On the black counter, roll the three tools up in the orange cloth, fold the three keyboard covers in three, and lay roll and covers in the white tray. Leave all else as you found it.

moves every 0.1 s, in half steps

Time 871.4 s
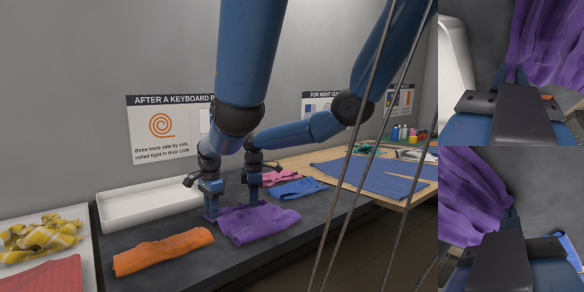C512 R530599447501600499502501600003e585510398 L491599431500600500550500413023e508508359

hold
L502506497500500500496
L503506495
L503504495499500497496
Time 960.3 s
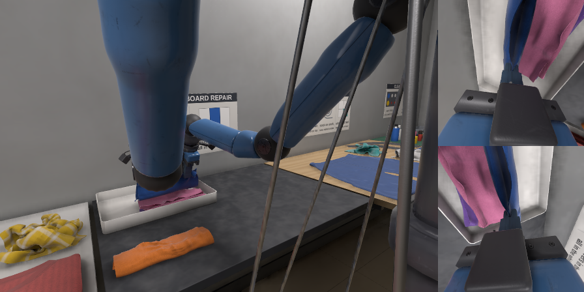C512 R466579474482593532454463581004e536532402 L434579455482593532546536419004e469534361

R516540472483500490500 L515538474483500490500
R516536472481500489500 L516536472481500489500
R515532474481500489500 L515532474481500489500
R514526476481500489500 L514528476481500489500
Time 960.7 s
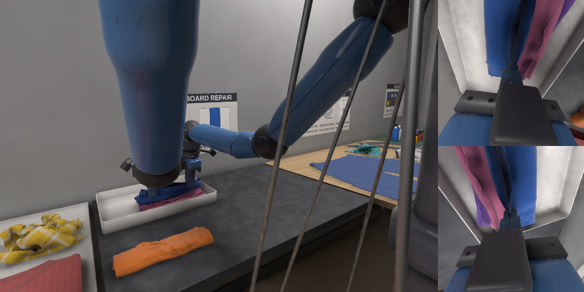C512 R469587468490598519451479585004e534531403 L437587449489598518549521415004e468533363

R512522479483500490500 L512522479483500490500
R509516484484500491500 L510516483486500492500
R507512488488500493500 L507510488490500494500
R504504493 L504506493493500496500
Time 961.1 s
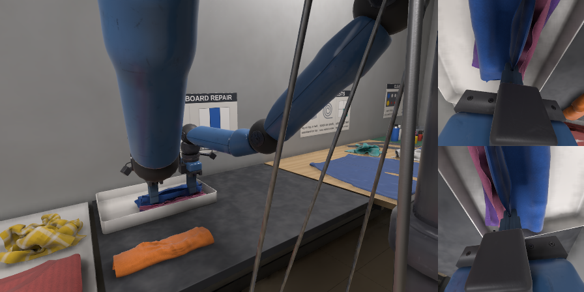C512 R471591464496600507450492587004e532528406 L439591446496600508550509414004e467530365

R502502497498500499500 L502502497497500498500
L501500498
hold
hold
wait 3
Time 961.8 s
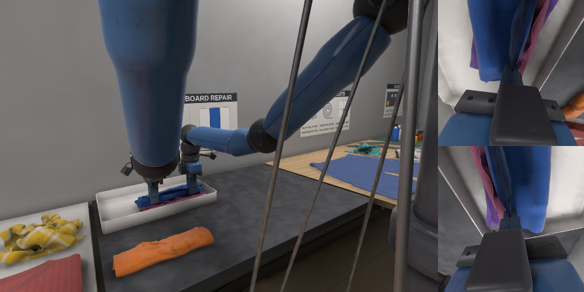C512 R472592464497600506450493587004e532528406 L439592445496600506550507413004e466529366

hold
R501498498498500499510 L501500498500500500510
R502500497498500499517 L502500497500500500517
R503500495 L503500495
R504500493500500500515 L504500493498500499518
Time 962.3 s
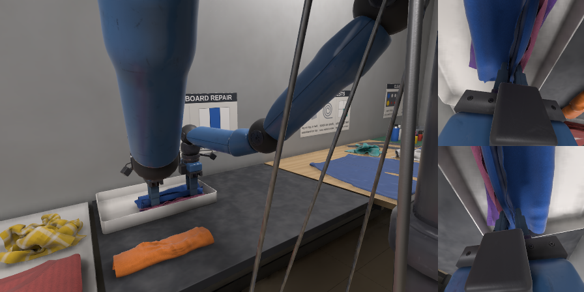C512 R472592463497600506450494587021e532528406 L440592445496600506550507413021e467530365

R505500491 L505500491
R505500491500500500509 L505498491500500500509
R502498492 L504498493
R502500492498500499508 L504500493498500499508
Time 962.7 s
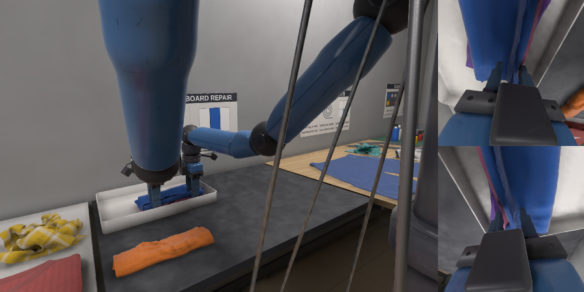C512 R473592462497600506450494587037e533530404 L441592443497600506550507413038e467531364

R504500493 L505502491
R506500494 L504500493
R505500491 L504500493
R505500491 L505498491
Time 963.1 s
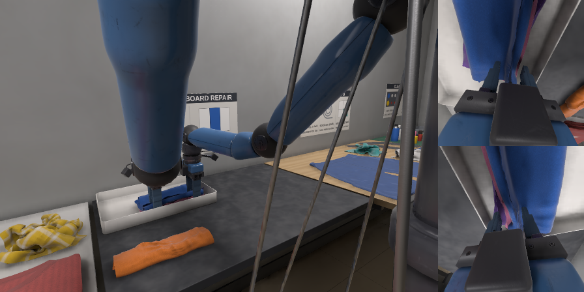C512 R474592460498600505450495587045e534531403 L442592442497600505550506413046e468533363

R504494493 L505494491
R505488491502500501500 L505490491502500501500
R505484491503500502500 L505486491503500502500
R505482491503500502500 L505482491503500502500
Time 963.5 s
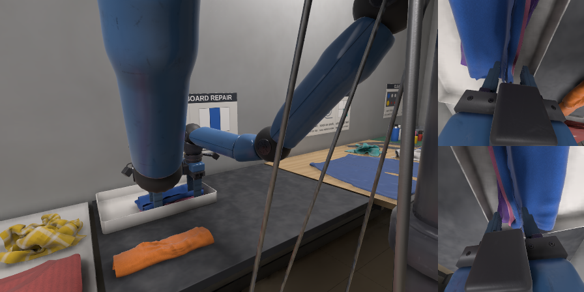C512 R475590458497600506450493587045e536533401 L443590440496600506550507413046e469535360

R506478490503500502500 L506478490503500502500
R507478488503500502503 L507476488503500502503
R508474486503500502500 L508474486503500502500
R509474484503500502500 L508474486503500502500
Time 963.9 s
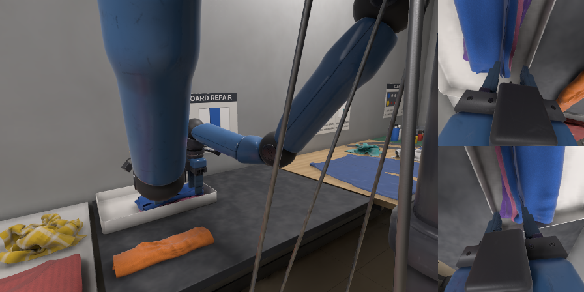C512 R476585456495599509451490586049e539536398 L444585437495599509549510414049e471538356

R507478488 L507478488
R505484491502500501500 L505486491502500501500
L502492497
hold
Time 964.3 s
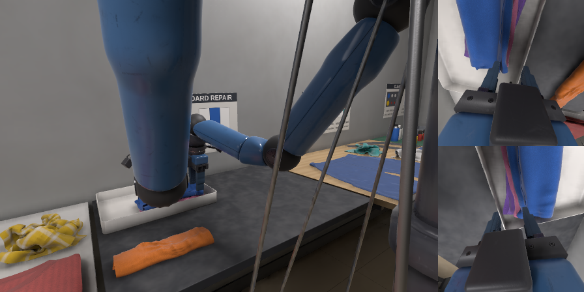C512 R477581454494599511451488586048e540538396 L445581435494599511549513414049e471539354

hold
hold
R497500505498500499485 L499500506498500499485
R493500512497500498500 L496502511497500498500
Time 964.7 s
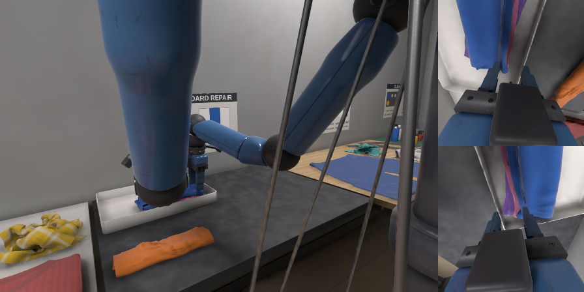C512 R477581454494599510451489586048e540537397 L445581436494599510549512414049e471539355

R487504522495500497500 L491504520495500497500
R482508531493500496500 L487508527493500496500
R478506534493500496500 L484506532493500496500
R478506534493500496500 L485506530493500496500
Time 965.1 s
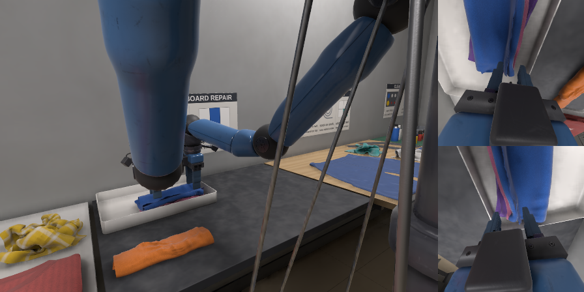C512 R474583460497600506451493587048e534530404 L443583440497600506550507413034e468533363

R483508529495500497500 L487508527495500497500
R487510522496500500500 L491510520495500497500
R493514512496500500500 L496514511
R497518505 L499520506498500499500
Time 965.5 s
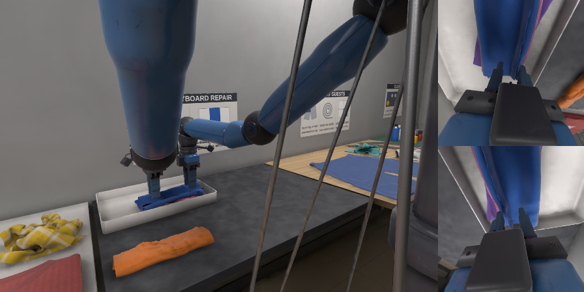C512 R470585466499600501450499587033e529522410 L440585446499600501550501413034e465526369

R500522500498500499500 L501522503498500499500
R498524499 L500522500
R498522499498500499500 L500522500498500499500
R498522499 L500522500
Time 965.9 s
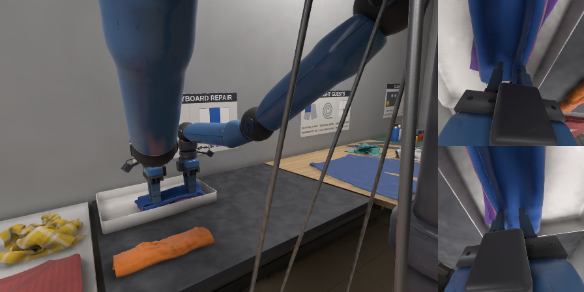C512 R470591466500600499450501587033e527520412 L440591446500600499550499413034e465524371

R499522502498500499500 L500522500
R500522500 L501522498498500499500
R500516500 L502516501
R501512498 L502512501
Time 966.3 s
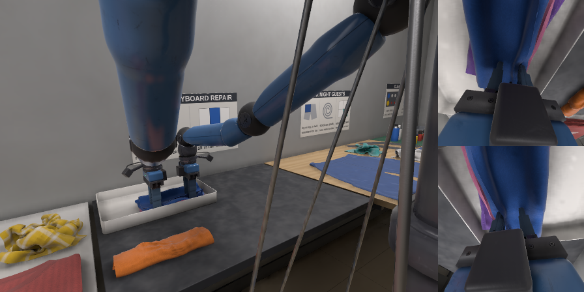C512 R470595466501600498451502587033e525516413 L440595447501600498550498413034e464522373

hold
hold
L497502501
hold
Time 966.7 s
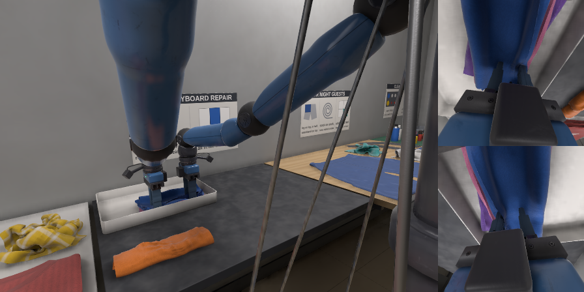C512 R470596466501600498450502587033e525516413 L440596447501600498550498413034e464522373

hold
hold
R500502500498500499507 L500500500500500500506
R501502498498500499511 L501500498500500500509
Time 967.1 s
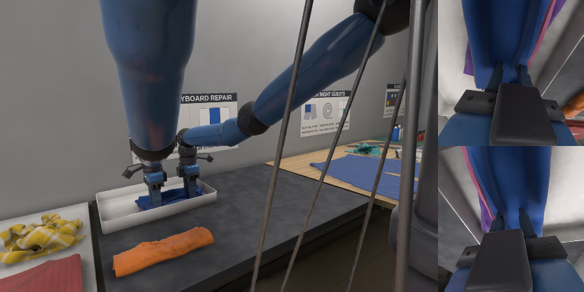C512 R470596466501600498451502587033e525516414 L440596447501600498550498413034e464522373

R502500497 L502502497
R503500495500498500511 L502500497500500500513
R503500495 L502500497
R503502495500500500504 L502500497500500500504
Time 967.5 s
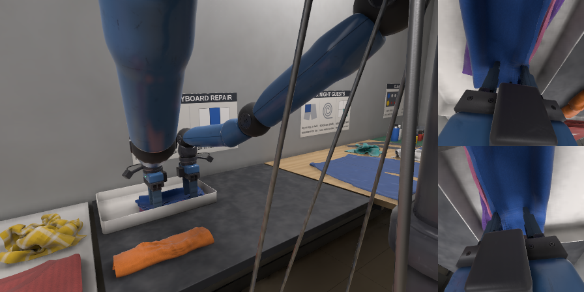C512 R470596465501600498450502586050e526517413 L441596446501600499550498413047e464523372

R503502495 L502500497
R503500495 L502500497
R503500495 L503500495
R503500495
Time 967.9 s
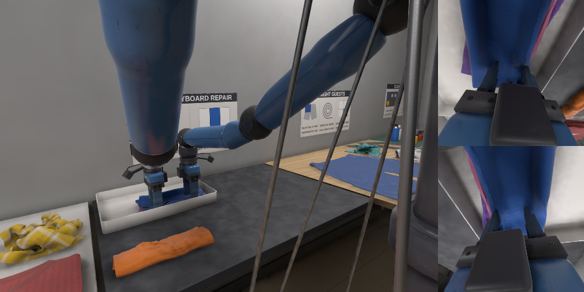C512 R471596464501600498450502587053e527519412 L441596445501600498550498413051e465524371

L502500497
R502502497500500500503
hold
hold
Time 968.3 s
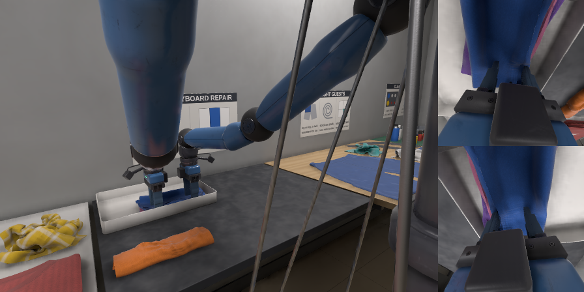C512 R471596463501600498450502587053e527520411 L441596445501600499550498413051e465525370

hold
hold
hold
hold
R502496501502500501500 L501496498
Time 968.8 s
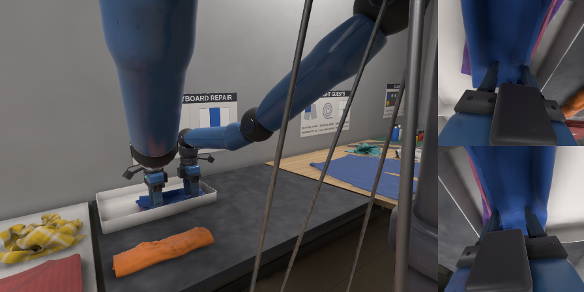C512 R471596463501600498450502587056e527520411 L441596445501600499550498413051e465525370

R503490499 L501490498
R501484498502500501500 L501484498502500501500
R502480497503500502497 L501478498503500502500
R502476497503500502500 L502478497503500502500
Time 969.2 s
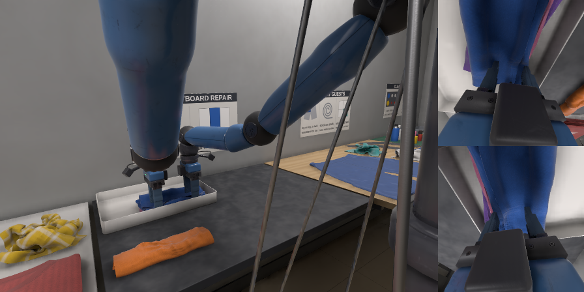C512 R472593463500600500450500587056e529524409 L441593444500600500550500413051e466527369

R501476494503500502500 L502476497503500502500
R503474490503500502500 L505474491503500502500
R506470485505500503503 L506470485505500503500
R509466480507500504500 L508466479507500504500
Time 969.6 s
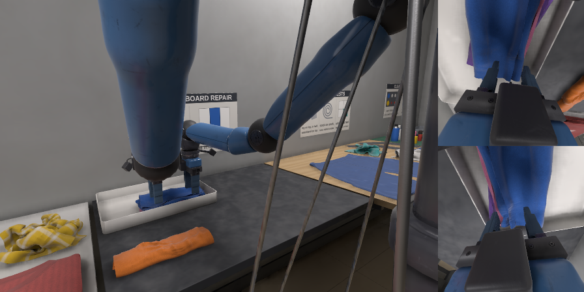C512 R472587461498600503450496587053e532528405 L442587443498600503550504413051e468531364

R511466477507500504500 L510466478507500504500
R509472480505500503500 L508472482505500503500
R505480487 L505480487
R503490495502500501500 L501492494502500501500
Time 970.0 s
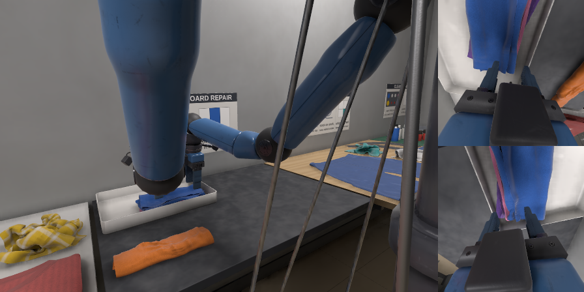C512 R474581457495600507450492586056e536533400 L444581439496600507550508414051e470536359

L500498500
hold
hold
R499498490500500500524 L502498489500500500529
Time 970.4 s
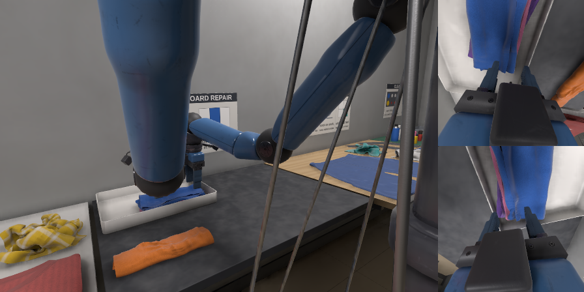C512 R474580457495600507450491586056e536534400 L444581438496600508550509414051e470536359

R497498477 L501498478
R496496459502500501500 L499498462502500501500
R495494441 L497496445503500502500
R495494425502500501500 L497494429503500502500
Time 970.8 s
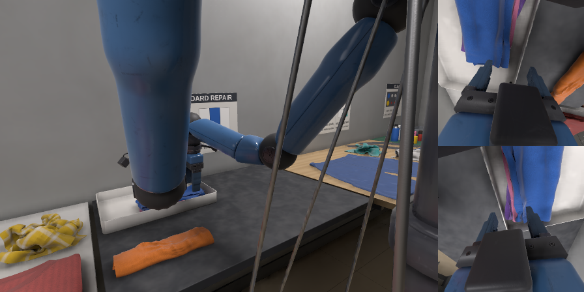C512 R473580448495600508450490586070e538537395 L444580430495599509549511414080e471541351

R493494417503500502500 L499494423503500502500
R495494414503500502500 L501494419503500502500
R494496415 L499496418502500504500
R494500415500500500500 L501500419
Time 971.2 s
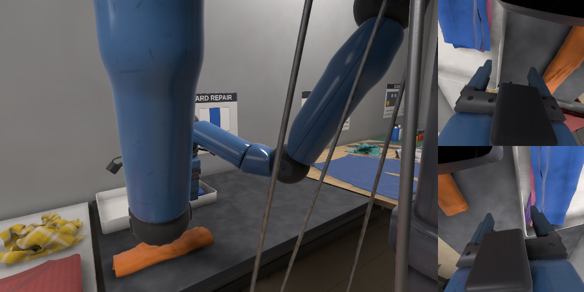C512 R472578430493599511450487586080e542543384 L444579413493599512549514414080e475548335

R495502414 L502502420500500500500
R496508415 L505508420
R499514414498500499500 L505514420
R501516415497500498500 L506516418
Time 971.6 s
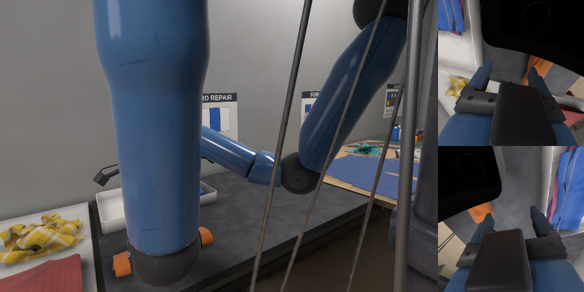C512 R471580410494599511451488586080e546546376 L444580395493599513549515414080e480552320

R500516417497500498500 L507518421497498498500
R500516424497500498500 L508518431
R501514436497500498500 L506514441
R501510454497500498500 L505510456497500501500
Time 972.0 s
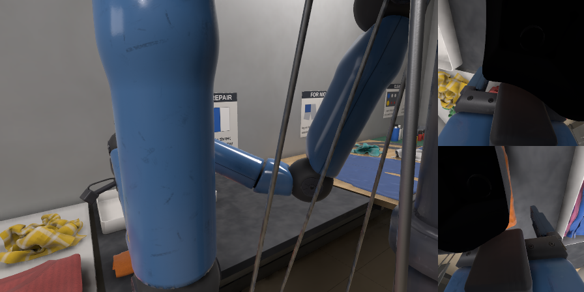C512 R471584393495600509450490586080e548548370 L446584379494599512550513414080e486553307

R500506472 L503506474
R500502488 L502502489
hold
hold
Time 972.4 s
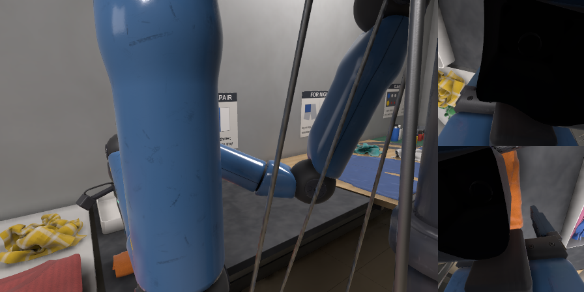C512 R471585390496600508450491586080e549548369 L446585375493599511550513414080e488553304

L500500500
R500500500
R500502500 L501502498498500499500
R501508498498500499500 L501508498497500498500
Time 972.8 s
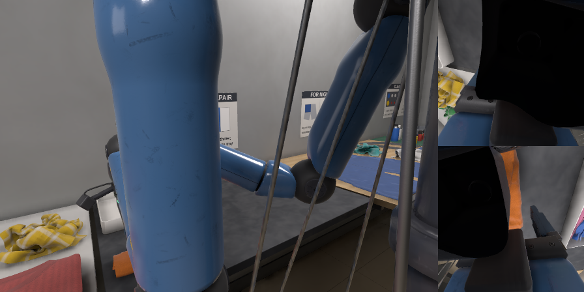C512 R471585390496600508450491586080e549548369 L446585375494599510550512414080e488553304

R501514498495500497500 L498514499495500497500
R499520497493500496500 L498520499493500496500
R499522497494500499500 L501522498491500495500
R501524498494500499500 L501522498491500495500
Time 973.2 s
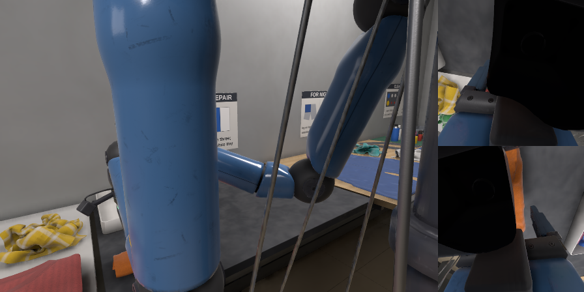C512 R471590389498600503450496587080e549548370 L446590375497600504550505414080e487553306

R501524498495500497500 L500522500495500497500
R500522500 L501524498497500498500
R500520500498500499500 L501524498497500498500
R501520498 L500520500497500498500
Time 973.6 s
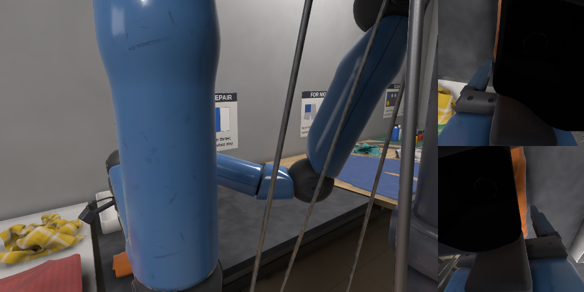C512 R471595389500600501450499587080e548548370 L446595375499600501550501414080e486553307

R500516500498500499497 L500514500498500499497
R500510500498500499497 L500508500498500499497
L500504500500500500497
R501500498500500500496
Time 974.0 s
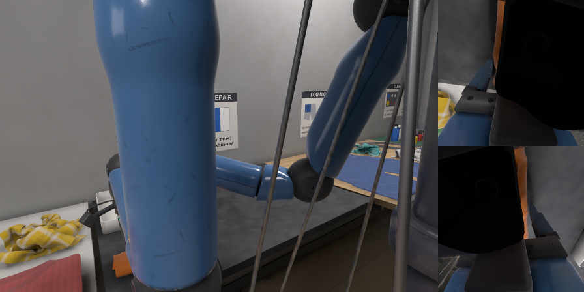C512 R471597389500600500450500587073e548548370 L446597375499600500550500414077e486553307

hold
R500500500500500500497 L501498498500500500497
L501500498500500500497
R500500500500500500497 L500500500500500500497
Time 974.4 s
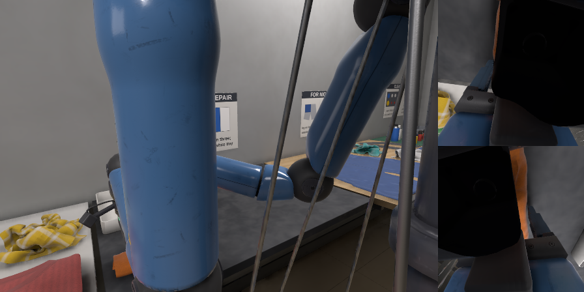C512 R471597389500600500450500587070e548548370 L446597375499600500550500414074e486553307

hold
R500498500500500500497 L500500500500500500497
R500498500
R500500500500500500497
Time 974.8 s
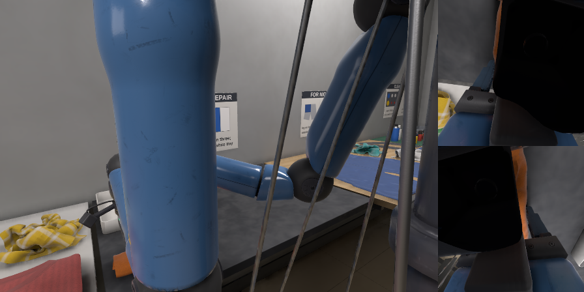C512 R471597389500600500450500587061e548548370 L446597375499600500550500414068e486553307

hold
hold
L500498500
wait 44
R500498500500500500497 L500500500500500500497
L500500500500500500497
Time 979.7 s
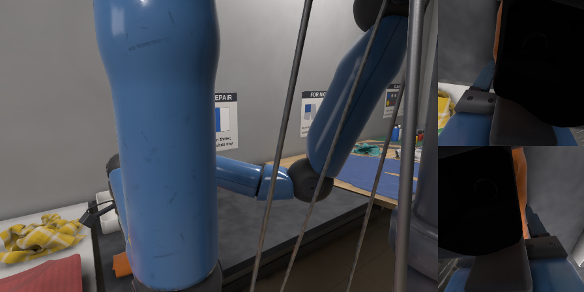C512 R471597389500600500450500587061e548548370 L446597375499600500550500414068e486553307

R500500500500500500497
R501500498500500500497 L500500500500500500497
R501500498500500500497
hold
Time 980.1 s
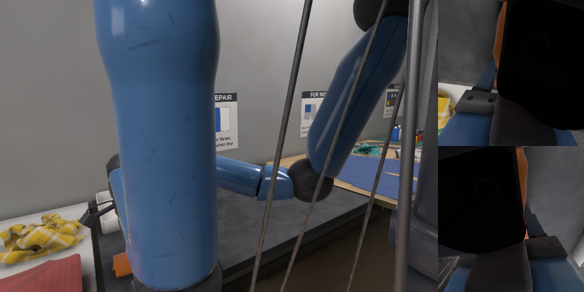C512 R471597389500600500450500587055e548548370 L446597375499600500550500414062e486553307

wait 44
R500498500500500500497 L500498500500500500497
L500498500500500500497
R500500500500500500497
R500500500500500500497 L500500500500500500497
R500500500500500500497
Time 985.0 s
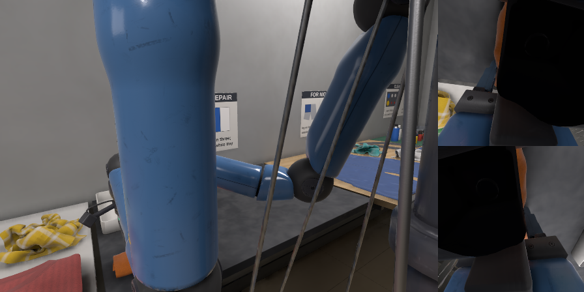C512 R471597389500600500450500587050e548548370 L446597375499600500550500414059e486553307

hold
R502500501500500500497 L501500498500500500497
hold
R500500500
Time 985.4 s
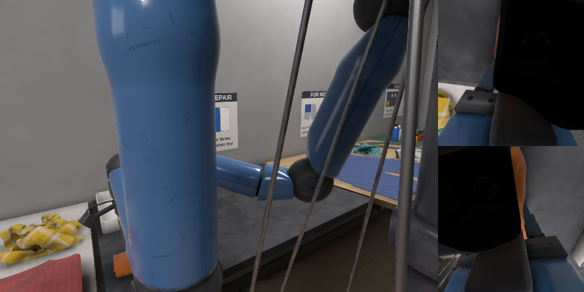C512 R471597389500600500450500587050e548548370 L446597375499600500550500413056e486553307

R500500500500500500497 L500500500500500500497
R500500500500500500497 L500500500500500500497
R500500500500500500497 L500498500500500500497
R500500500500500500497
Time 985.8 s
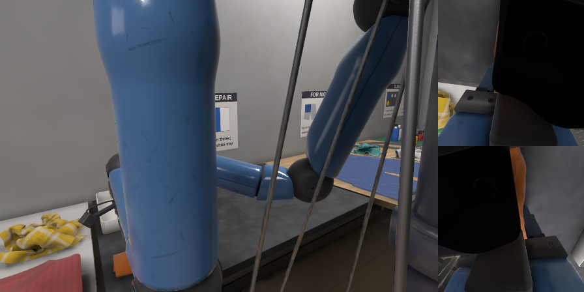C512 R471597389500600500450500587050e548547370 L446597375499600500550500413053e486553307

R500500500500500500497
R500500500500500500497 L500500500500500500496
R500500500502500501497 L500500500500500500509
R500500500502500501497
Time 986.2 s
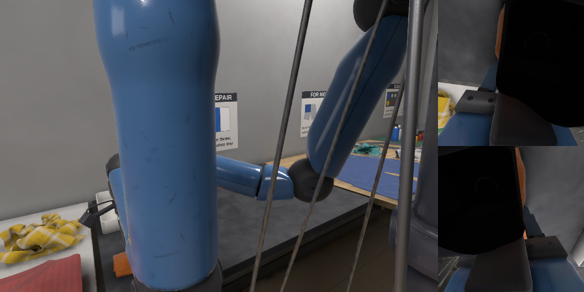C512 R471597389500600500450500587050e548548370 L446597375499600500550500414049e486553307

R500500500500500500497
R500500500500500500497
hold
R500500500500500500497
R500500500500500500497 L500500500500500500497
R500500500500500500497 L500500500500500500496
R500500500500500500497 L500500500500500500508
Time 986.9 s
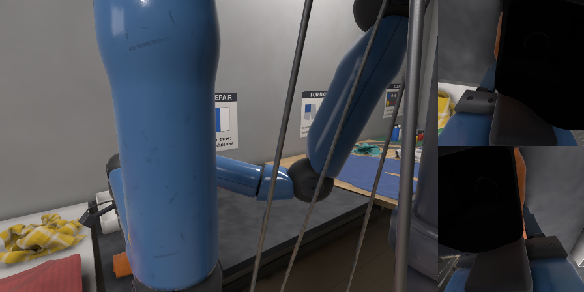C512 R471596389500600500450500586050e548548370 L446597375499600500550500413051e486553307

R500500500500502500497
R500500500500502500497
hold
R500500500500500500497
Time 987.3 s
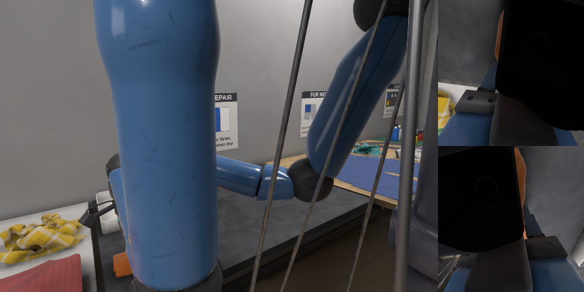C512 R471596389500600500450500587050e548548370 L446597375499600500550500414050e486553307

R500500500500500500497
R500500500500500500497
R500500500500500500497
R500500500500500500497
R500500500502500501497
R500500500502500501497
